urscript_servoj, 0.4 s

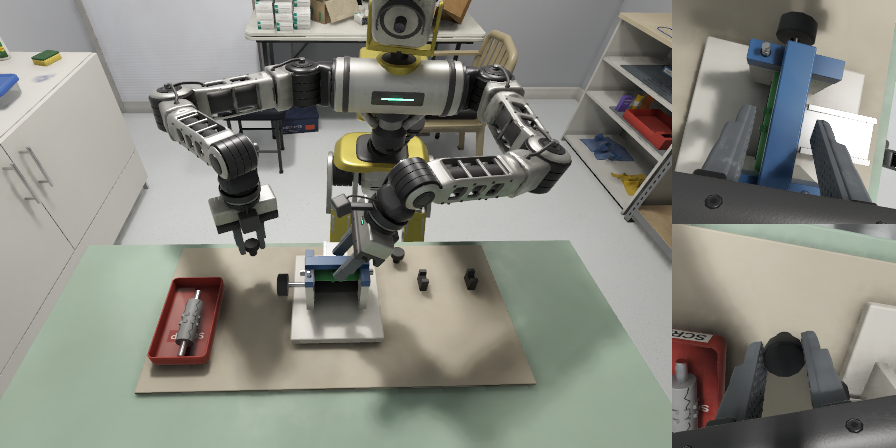R joints 93 61 -84 104 -87 98 -163, 434 -291 935, 0 0 -100, -45 89 0, 28. L joints 89 7 -78 73 -84 73 -21, 491 -114 963, 3 -50 -87, -100 -7 0, 44. Torso joints 335. Camera 931 -114 1498, -71 -2 -71, -4 100 2
servoj([1.6260, 1.0583, -1.4618, 1.8106, -1.5099, 1.7183, -2.8466]) # right
rq_move(190) # right
servoj([1.5547, 0.1179, -1.3554, 1.2655, -1.4626, 1.2794, -0.3685]) # left
rq_move(152) # left
set_torso([0.335])

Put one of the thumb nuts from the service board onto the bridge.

rq_move(255) # right
servoj([1.5714, 0.1347, -1.3439, 1.2798, -1.4497, 1.2986, -0.3649]) # left
